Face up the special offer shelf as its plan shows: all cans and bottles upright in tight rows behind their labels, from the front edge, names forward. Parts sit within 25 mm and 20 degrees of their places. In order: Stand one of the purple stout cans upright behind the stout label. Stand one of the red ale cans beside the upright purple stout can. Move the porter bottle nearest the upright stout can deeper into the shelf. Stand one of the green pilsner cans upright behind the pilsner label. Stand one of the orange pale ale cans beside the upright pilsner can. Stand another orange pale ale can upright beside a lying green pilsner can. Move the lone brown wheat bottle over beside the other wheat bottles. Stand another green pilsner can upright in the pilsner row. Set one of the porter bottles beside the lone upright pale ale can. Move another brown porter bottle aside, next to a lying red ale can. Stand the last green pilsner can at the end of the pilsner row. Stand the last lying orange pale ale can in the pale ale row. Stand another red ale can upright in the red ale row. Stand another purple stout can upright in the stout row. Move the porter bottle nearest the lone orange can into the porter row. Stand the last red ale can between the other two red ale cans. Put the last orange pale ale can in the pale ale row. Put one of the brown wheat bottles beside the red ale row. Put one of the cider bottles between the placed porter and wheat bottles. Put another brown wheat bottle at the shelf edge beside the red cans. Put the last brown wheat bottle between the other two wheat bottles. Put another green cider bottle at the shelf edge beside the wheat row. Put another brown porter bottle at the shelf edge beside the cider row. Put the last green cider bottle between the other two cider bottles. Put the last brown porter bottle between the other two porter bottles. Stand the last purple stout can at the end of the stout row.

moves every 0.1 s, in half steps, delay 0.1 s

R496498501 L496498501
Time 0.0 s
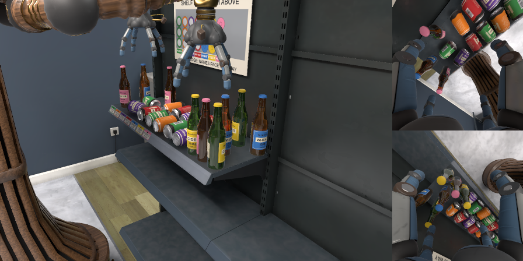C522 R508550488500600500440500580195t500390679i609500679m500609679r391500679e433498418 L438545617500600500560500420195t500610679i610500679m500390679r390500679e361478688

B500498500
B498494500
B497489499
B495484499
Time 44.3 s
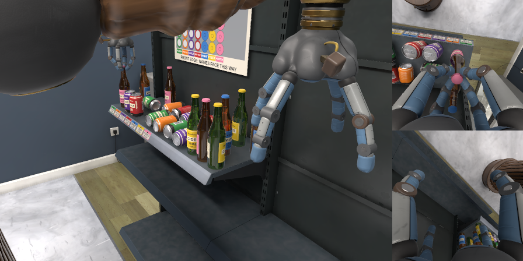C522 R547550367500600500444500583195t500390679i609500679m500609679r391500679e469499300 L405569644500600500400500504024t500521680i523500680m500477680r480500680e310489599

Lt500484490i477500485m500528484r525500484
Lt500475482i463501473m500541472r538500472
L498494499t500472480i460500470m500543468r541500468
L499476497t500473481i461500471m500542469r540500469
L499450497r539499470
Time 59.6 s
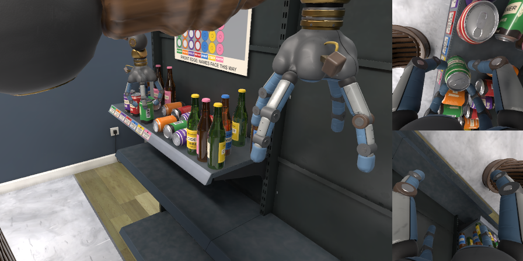C522 R547550367500600500444500583195t500390679i609500679m500609679r391500679e469499300 L443600579504600504486497599074t500547678i546500678m500454678r454500678e353475598

L497498501494474504500r498500501
L496500501499486502500
L496500501500494500500
hold
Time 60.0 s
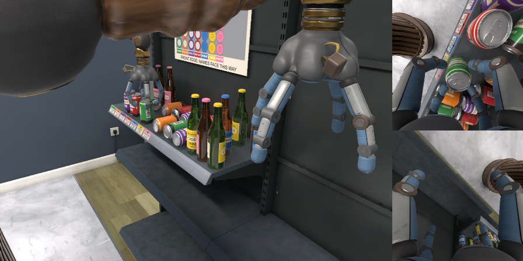C522 R547550366500600500444500583195t500390679i609500679m500609679r391500679e469499300 L443600579500600500470500595077t500548679i548500678m500452678r452500679e354477598

hold
hold
hold
L499498502t500496500i498500501m500502501r503500500
L503498503t500496499i496500499m500504499r505500499
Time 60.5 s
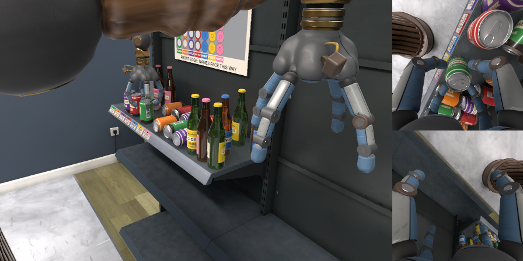C522 R547550367500600500444500583195t500390679i609500679m500609679r391500679e469499300 L443600579500600500470500595077t500548679i548500678m500452678r452500679e354478599

L501500503t500487496i482500494m500518494r519500494
Lt500496500i496500500m500504500r504500500e507496498
Lt500498501i503500501m500501501r502500501
Lt500494498i489500497m500511497r511500497
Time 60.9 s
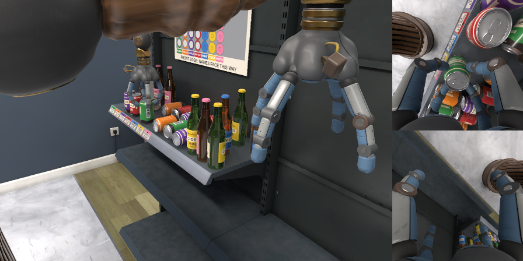C522 R547550367500600500444500583195t500390679i609500679m500609679r391500679e469499300 L444600580500600500470500595062t500541677i541500677m500459677r460500677e355477598

Lt500482491i471500487m500528487r528500487
L495496502t500473486i460500479m500539479r539500478
L494472506500498500500i462500480
L490442511500496500500i463500480
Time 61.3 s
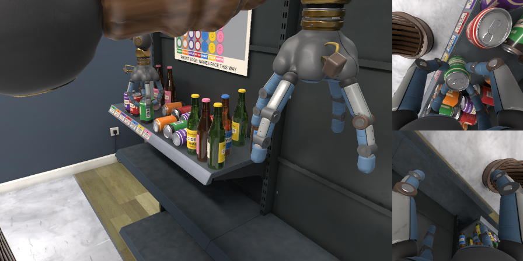C522 R547550367500600500444500583195t500390679i609500679m500609679r391500679e469499300 L444600580500600500470500595060t500539677i540500677m500460677r461500677e355477598

L479402524500490500500
L467374541500482500500e431460497
L453372564500474500500e410490505
L439390585500466500500e411492501
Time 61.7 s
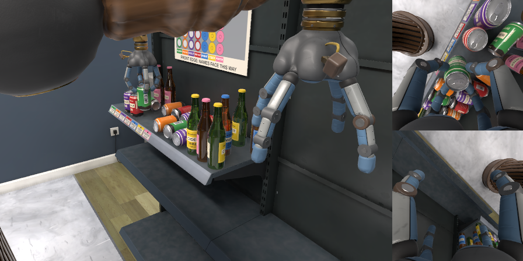C522 R547550367500600500444500583195t500390679i609500679m500609679r391500679e469499300 L440580585500600500462500592059t500539677i540500677m500460677r461500677e344468597

L426432604498458499500e422486494
L420470614498454499500e432494494
L419492618499452502500e442502495
L420498616499452502500e453504494
